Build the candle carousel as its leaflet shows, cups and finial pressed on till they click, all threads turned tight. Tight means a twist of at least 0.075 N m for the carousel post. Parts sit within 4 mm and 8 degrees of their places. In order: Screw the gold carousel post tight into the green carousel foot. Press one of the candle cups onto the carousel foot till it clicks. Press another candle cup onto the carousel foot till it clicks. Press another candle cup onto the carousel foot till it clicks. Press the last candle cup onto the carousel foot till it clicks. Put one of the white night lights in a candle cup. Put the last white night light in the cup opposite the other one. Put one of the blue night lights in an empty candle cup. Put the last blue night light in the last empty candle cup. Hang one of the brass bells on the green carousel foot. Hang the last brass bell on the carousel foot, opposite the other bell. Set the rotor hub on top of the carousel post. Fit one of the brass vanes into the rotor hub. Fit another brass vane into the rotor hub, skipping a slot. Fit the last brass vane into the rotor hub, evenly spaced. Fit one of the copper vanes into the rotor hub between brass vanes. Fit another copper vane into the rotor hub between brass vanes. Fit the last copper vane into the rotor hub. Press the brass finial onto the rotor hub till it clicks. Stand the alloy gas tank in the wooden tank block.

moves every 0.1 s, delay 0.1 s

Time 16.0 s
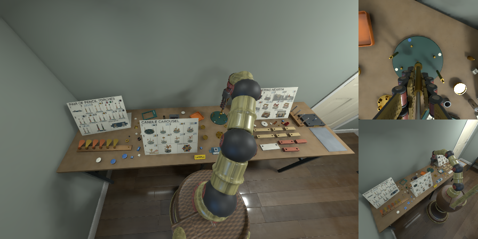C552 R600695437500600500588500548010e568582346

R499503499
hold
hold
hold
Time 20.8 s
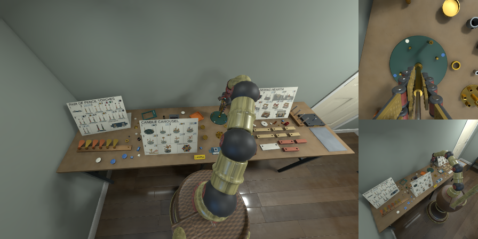C552 R599704436501600501532501405010e568585347

R497497500501557501500
R497497500501557501500
R497497501501557501500
R497497502501557501500
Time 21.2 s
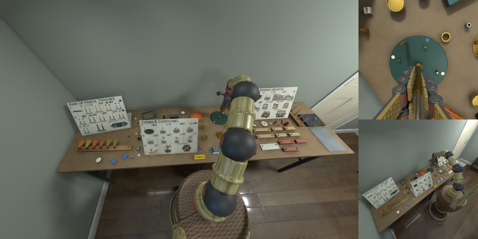C552 R600704436501600501453501412010e568585348

R497497502501557501500
R497497502501557501500
R498497503501554501500
R498497503501535501500
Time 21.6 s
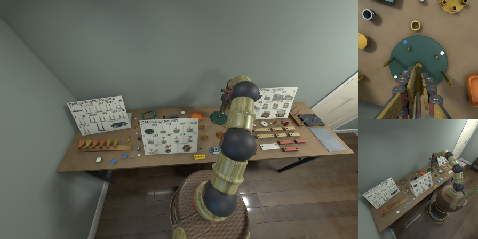C552 R599704436500600500403500475010e568585348

R499497503
R499497503502502500500
hold
hold
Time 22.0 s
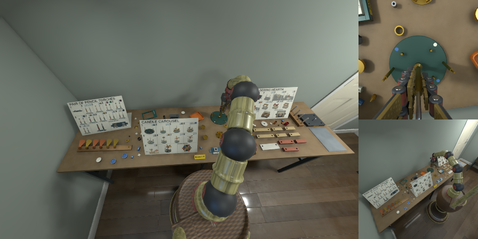C552 R599704436500600500400500506010e569586349

R500498499500500500500
hold
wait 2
R500497498
hold
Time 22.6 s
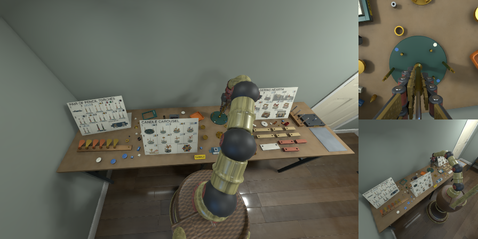C552 R600704435500600500400500506010e569585348

R500497498500500500500
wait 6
R500498498500500500510
R500498498500500500507
hold
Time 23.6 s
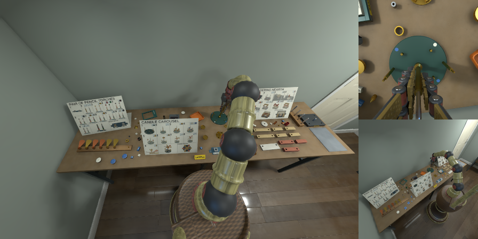C552 R600704435500600500400500506010e569585347

hold
hold
hold
R498498500501489500500
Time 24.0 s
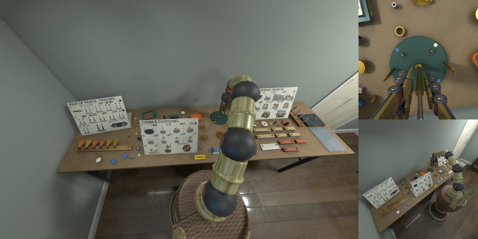C552 R600704435500600500400500506019e569585347

R498498502502468500500
R499498503502451500500
R499498501501444500500
R500498499500443499500
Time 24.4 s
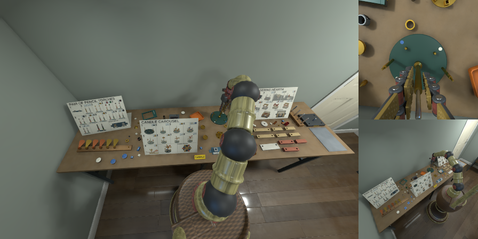C552 R599704436500600501406500467018e569585347

R500498498500444499500
R499497499500444500500
R499497499500444500500
R499498499501444500500
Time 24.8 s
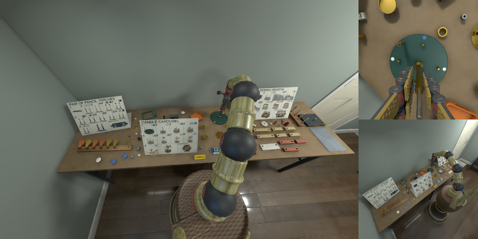C552 R599704436500600501459501409018e569585348

R499498498501444500500
R500498498500444500500
R500498498500443499500
R499498499500443499500
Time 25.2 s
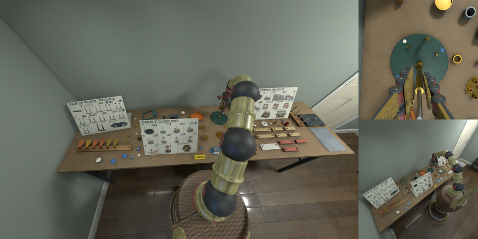C552 R599704436499600501538501408018e569585348

R499498499500444500500
R499498499500444500500
R500498498501444500500
R500498498501444500500
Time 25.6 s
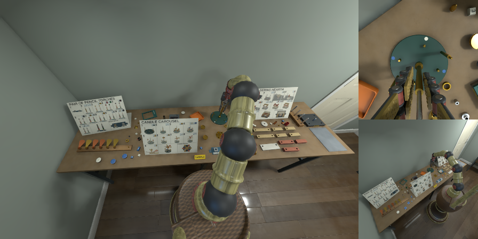C552 R599704436500600501594501465018e569585348

R500498498501444499500
R499498498500444499500
R499497499500443499500
R499498499500443500500
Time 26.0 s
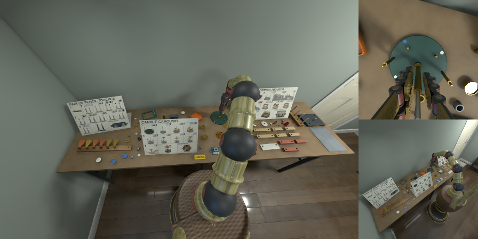C552 R599704436500600501590500544018e569585348

R499498498501444500500
R500498498501444500500
R500497498501444499500
R500498499500444499500
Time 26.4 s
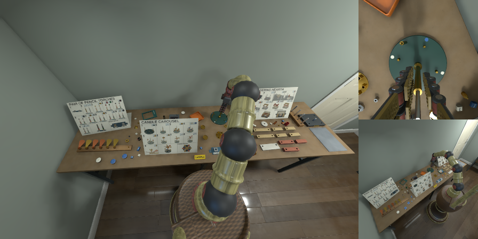C552 R599704436499600501530499595018e569585347

R499498499500444499500
R499498499500444500500
R499498498501444500500
R500498498501454500500
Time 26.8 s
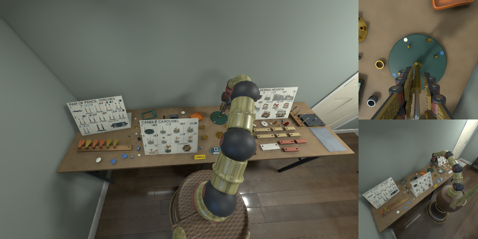C552 R599704436500600501451499587018e569585348

R500498498500475500500
hold
hold
R499498499500500500482
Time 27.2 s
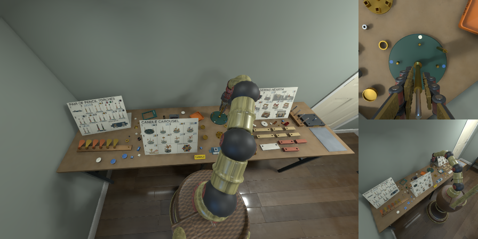C552 R600704436499600501419499559018e569585348

hold
hold
hold
hold
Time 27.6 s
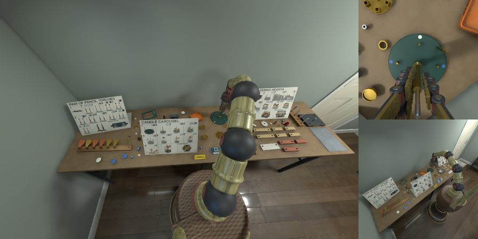C552 R599704436499600501419499559013e569585348

hold
hold
hold
R499498498501510500500
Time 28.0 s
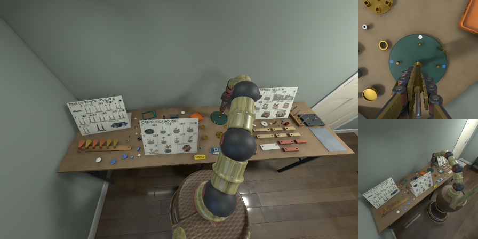C552 R599704436499600501419499559010e569585348

R499498498501532500500
R499498498500549500500
R499498499500555500500
R498498499500556501500
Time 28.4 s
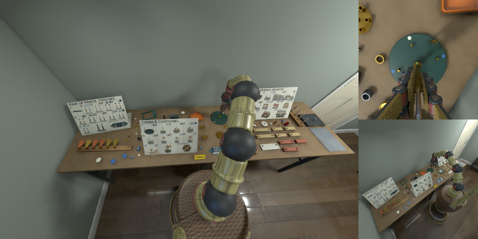C552 R600704436500600501457499590010e568585348

R498498499500557501500
R498498499500557501500
R498498499500557500500
R498498500500556501500
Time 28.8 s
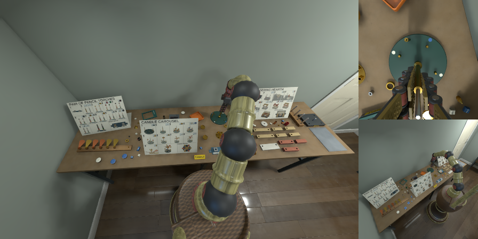C552 R599705436500600501536499593010e568585348

R498498500500556501500
R498498500500557501500
R498498500501557500500
R498498500501557501500
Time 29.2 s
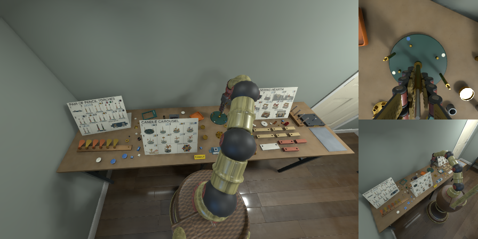C552 R599705436500600501592500538009e568585348

R498498501501557501500
R498498501500556501500
R499498501501556501500
R499498501501557501500
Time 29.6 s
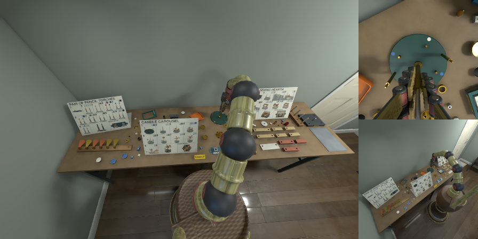C552 R599705436500600500591500460009e568585348

R499498501501557500500
R499498501501557500500
R499498501501556500500
R499498501501556500500
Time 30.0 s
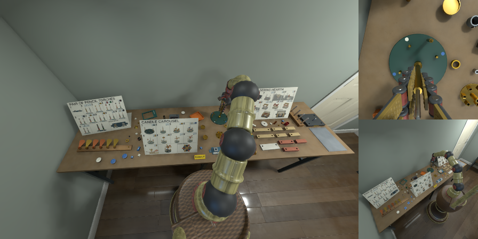C552 R599705436500600500533500406009e569585349

R500498501501557500500
R500498501501557500500
R500498500501557500500
R500498500501557500500
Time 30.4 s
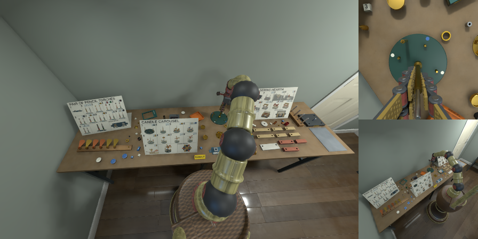C552 R599705436500600500454500411009e569585349

R500498500501556500500
R500498500501556500500
R500498500501557500500
R500498500501547500500
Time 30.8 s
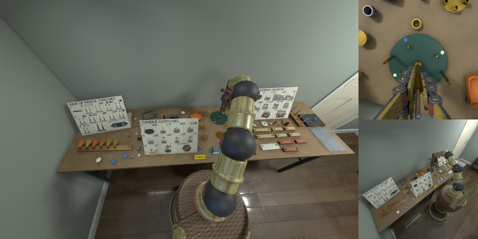C552 R599705436500600501404500472009e569585348

R500498499501525500500
hold
R500498499500501500500
hold
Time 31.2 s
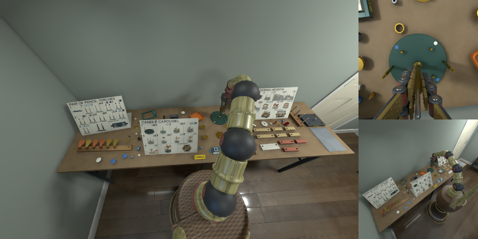C552 R599705436500600501400500504009e569585348

hold
R500498499501500500510
R500498499501500500508
hold
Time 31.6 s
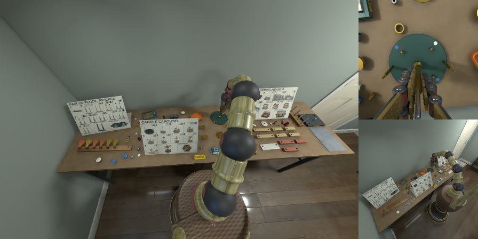C552 R599705436500600501400500504009e569585348

R500498499500500500500
hold
hold
R499498498500490500500
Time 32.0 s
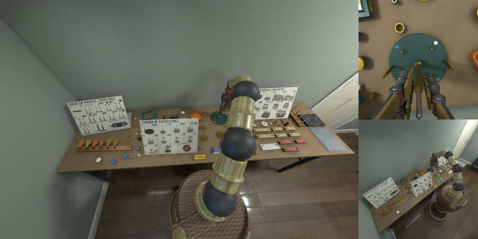C552 R600705436500600501400500504017e569585348

R499498498500469500500
R499498499501452500500
R499498499501445500500
R499498499500444499500
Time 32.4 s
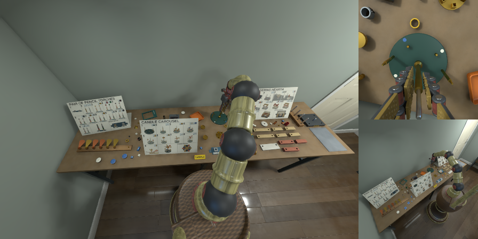C552 R599705436499600501410500457017e569585348

R500498498500443499500
R499498499500444500500
R499497499500444500500
R499498499501444500500
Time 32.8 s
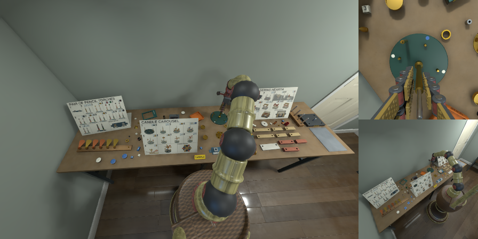C552 R599705436500600501469501405017e569585348

R500498498501444500500
R500498498500444499500
R500497498500444499500
R499498499500444500500
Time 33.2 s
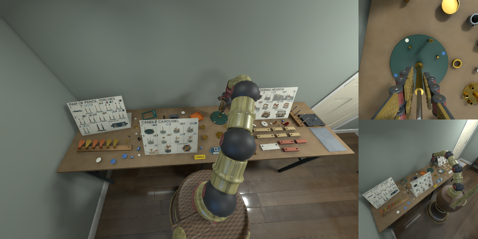C552 R599705436500600501548501412017e569585348

R499498499500444500500
R499498498501444500500
R499498498501444499500
R500498498500444499500
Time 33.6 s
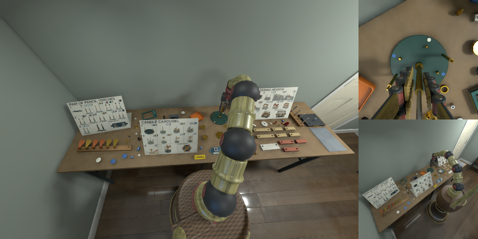C552 R599705436499600501597501474017e569585348

R499498499500444499500
R499498499500444500500
R499498498500444500500
R500498498501444500500
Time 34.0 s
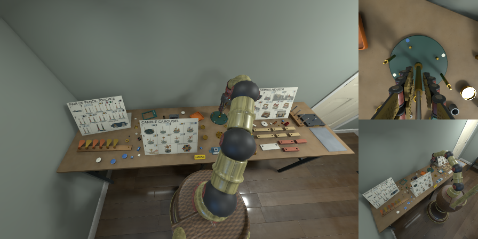C552 R599705436500600501585500553017e569585348

R500498498501444500500
R500498499501444499500
R500498499500444499500
R499498499500444499500
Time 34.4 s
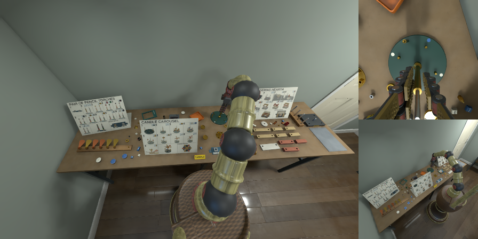C552 R599705436500600501520499598017e569585348

R499498498500444500500
R499498498501444500500
R500497498501444500500
R500497499500454499500
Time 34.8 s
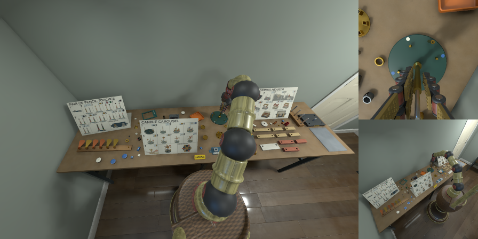C552 R599705436499600501443499582017e569585348

R500498499500475499500
hold
hold
R499497498500500500482
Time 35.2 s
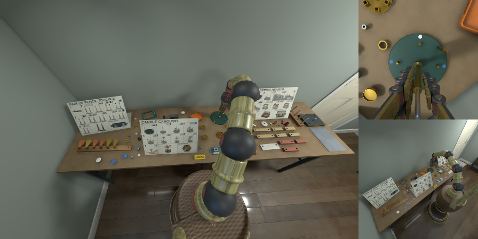C552 R600705436500600501420500560017e569585348

hold
R499498499
hold
hold
hold
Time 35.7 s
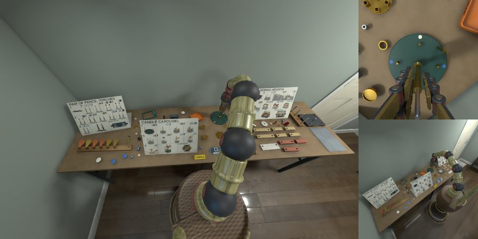C552 R599705436500600501420500560016e569585348

hold
hold
hold
hold
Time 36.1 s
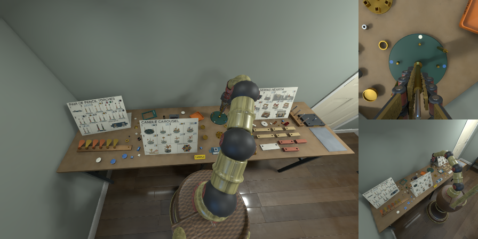C552 R599705436500600501420500560010e569585348

R499497499501511500500
R499497498501532501500
R499497499500548501500
R499497499500555501500
